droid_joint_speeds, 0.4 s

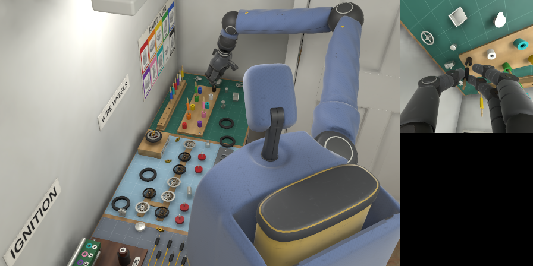R joints 117 44 -124 95 -61 1 32, 915 -360 83, 34 -1 -94, -29 95 -12, 9, tips 0 -14 176, 15 22 178, -15 12 179. Torso joints 559. Base. Camera -551 519 1249, 66 -36 -66, -47 -88 1

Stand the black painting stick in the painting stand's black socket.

[0.00, 0.00, 0.00, 0.00, 0.00, 0.00, 0.00, 0.91, 0.000, -0.013, 0.002, 0.000, 0.009, 0.000, 0.000, 0.012, 0.003, 0.000, 0.000, 0.000, 0.000]
